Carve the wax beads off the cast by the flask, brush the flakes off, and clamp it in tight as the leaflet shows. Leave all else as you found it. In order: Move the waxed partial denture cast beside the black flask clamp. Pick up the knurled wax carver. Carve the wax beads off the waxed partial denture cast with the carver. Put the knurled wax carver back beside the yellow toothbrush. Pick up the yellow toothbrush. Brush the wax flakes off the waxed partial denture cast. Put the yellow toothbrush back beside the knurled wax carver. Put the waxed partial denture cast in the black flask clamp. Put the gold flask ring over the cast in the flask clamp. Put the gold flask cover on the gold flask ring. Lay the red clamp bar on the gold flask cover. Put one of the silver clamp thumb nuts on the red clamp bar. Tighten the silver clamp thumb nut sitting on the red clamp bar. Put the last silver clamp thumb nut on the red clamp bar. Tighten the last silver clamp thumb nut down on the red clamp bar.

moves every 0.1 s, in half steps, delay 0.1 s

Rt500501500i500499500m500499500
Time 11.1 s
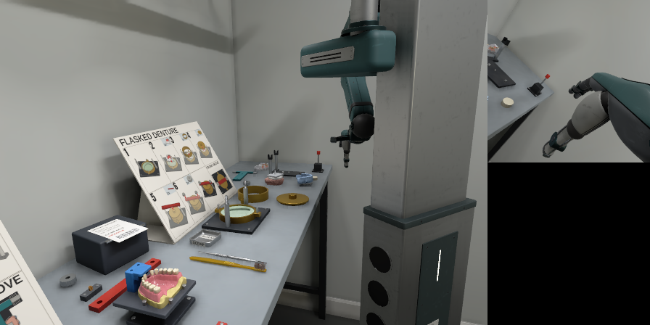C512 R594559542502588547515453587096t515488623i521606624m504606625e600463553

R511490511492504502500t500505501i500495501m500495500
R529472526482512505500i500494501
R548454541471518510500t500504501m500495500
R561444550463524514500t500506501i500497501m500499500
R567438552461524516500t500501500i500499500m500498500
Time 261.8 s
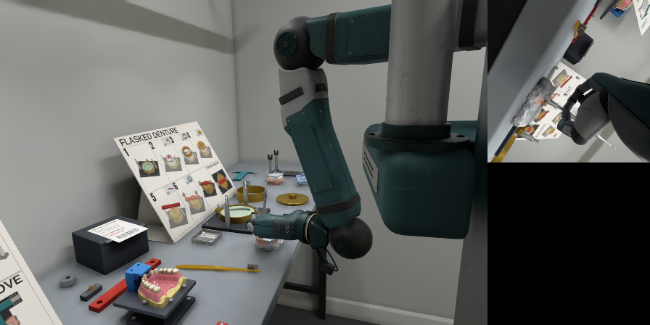C512 R507571427481512597402490482000t519536606i520551608m506545563e526479399

R502494496494500494500
R502494496489500489500
R502494496485500487500
R500492498483500485500
R500492500481500483500
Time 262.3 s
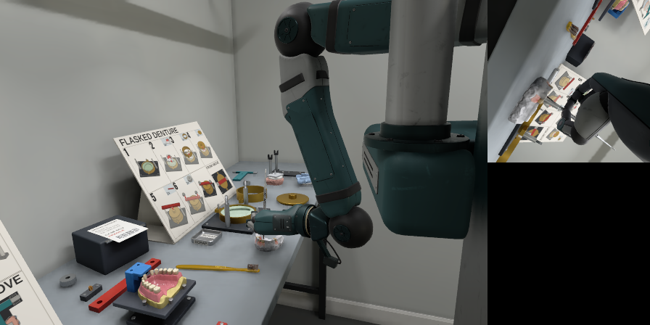C512 R508570426482522596402496483000t519536606i520551608m506545563e527469398

R498494504477502483500
R498496508475504485500
R498498506483502489500
hold
hold
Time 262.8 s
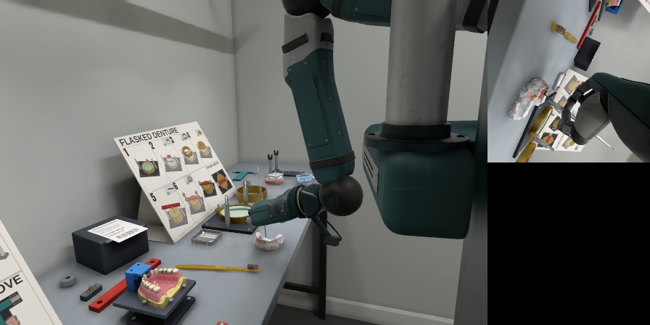C512 R508570427488540591401506484000t519536606i520551608m506545563e530456396

hold
R498500502510500509500
R496500502521498517500
R496502496527496520500
R499502490529496520500
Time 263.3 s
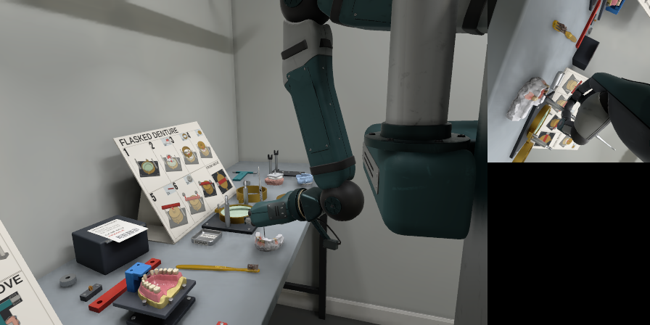C512 R507570427484531594401500484000t519536606i520551608m506545563e528465398

R501502486525496517500
R501502488519498515500
R498502494510498509500
R496502498
hold
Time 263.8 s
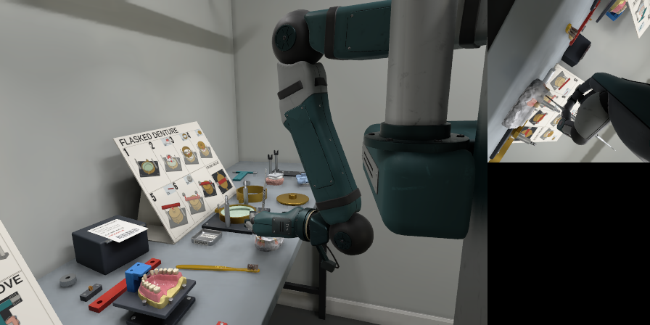C512 R506569425479513597402491480000t519536606i520551608m506545563e525476398

hold
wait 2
R500502500
R500504500
hold
hold
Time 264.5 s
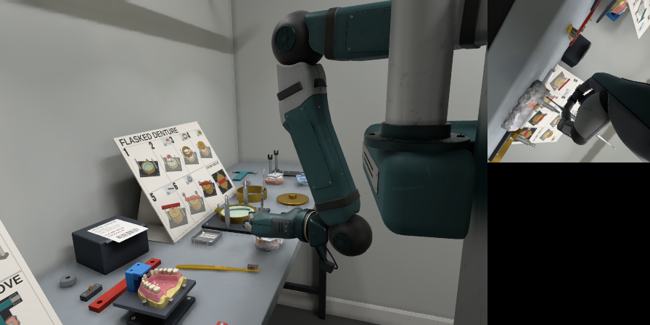C512 R506570425479513597402491480000t519536606i520551608m506545563e525477398

R500504500
hold
R500506498
hold
R500506500500500500500
